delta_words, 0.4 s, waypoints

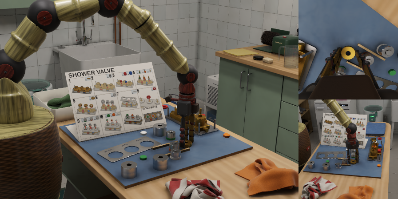R 153 719 1595, 1 100 0, -43 0 -90, 51. Base. Camera 755, 0 32 95, 100 -1 0

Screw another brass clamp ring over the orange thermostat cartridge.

R up 48 away 3 ccw 25 close 10
